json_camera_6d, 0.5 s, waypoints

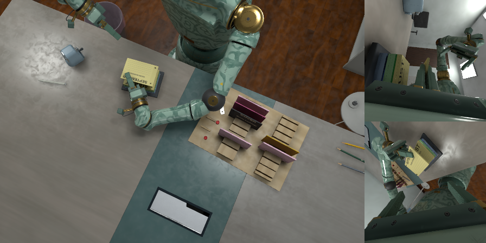R -274 -354 1147, 59 46 66, -44 -50 74, 110. L -232 -193 1234, -39 -89 21, 11 -27 -96, 5. Base. Camera 1991, -2 -26 -96
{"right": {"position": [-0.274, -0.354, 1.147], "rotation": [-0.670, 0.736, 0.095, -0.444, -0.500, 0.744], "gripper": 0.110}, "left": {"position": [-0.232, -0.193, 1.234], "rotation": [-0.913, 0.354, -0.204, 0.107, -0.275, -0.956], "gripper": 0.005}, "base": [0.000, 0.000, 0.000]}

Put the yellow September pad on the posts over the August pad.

{"right": {"position": [-0.274, -0.354, 1.147], "rotation": [-0.670, 0.736, 0.095, -0.444, -0.500, 0.743], "gripper": 0.110}, "left": {"position": [-0.231, -0.186, 1.260], "rotation": [-0.913, 0.354, -0.204, 0.107, -0.274, -0.956], "gripper": 0.020}, "base": [0.000, 0.000, 0.000]}
